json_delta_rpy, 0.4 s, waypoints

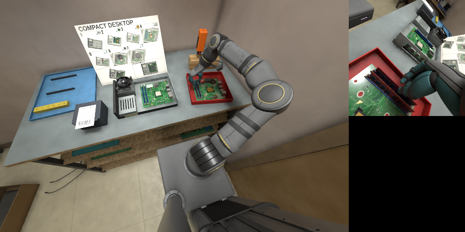R 444 -115 60, -4 -20 -98, 17 96 -21, 7, tips 12 30 104, 18 49 106, 3 49 105. Base. Camera 4 140 534, 48 -14 -86, -28 -96 0

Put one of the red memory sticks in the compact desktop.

{"arm": {"position": {"x": -0.3, "y": -2.2, "z": -24.2}, "rotation": {"roll": -0.2, "pitch": 0.0, "yaw": -0.2}, "thumb": {"thumb_x": 0.2, "thumb_y": 0.3, "thumb_z": 0.0}, "index": {"index_x": 0.1, "index_y": -0.5, "index_z": 0.2}, "middle": {"middle_x": 0.0, "middle_y": 0.1, "middle_z": 0.0}}}
